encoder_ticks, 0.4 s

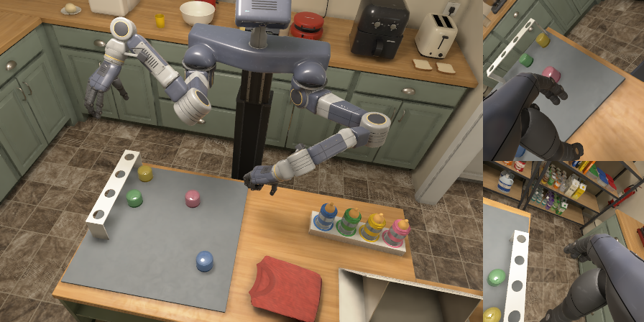R joints -8 108 46 96 -77 -115 -57, 400 -414 405, 0 0 -100, 91 -42 0, 96, tips 15 -12 123, 21 106 124, 4 106 125, -13 107 122, -28 104 102. L joints 44 97 -92 90 130 -71 -66, 434 102 169, -1 1 -100, 26 97 0, 68, tips 15 -5 124, 24 -88 125, 7 -88 125, -10 -40 66, -22 -39 60. Torso joints 612. Base. Camera 1198 104 1113, -68 -7 -73, -17 98 7
1956,3272,2567,3137,1171,736,1399,96,15,-12,123,21,106,124,4,106,125,-13,107,122,-28,104,102,2554,3148,1006,3071,3525,1235,1302,68,15,-5,124,24,-88,125,7,-88,125,-10,-40,66,-22,-39,60,612,0,0,2048

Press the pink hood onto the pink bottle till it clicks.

1956,3272,2567,3138,1171,736,1399,96,15,-12,123,21,106,124,4,106,125,-13,107,122,-28,104,102,2361,3192,943,3089,3450,1454,1594,68,15,-5,124,23,-88,125,7,-88,125,-10,-41,65,-22,-39,60,612,0,0,2048
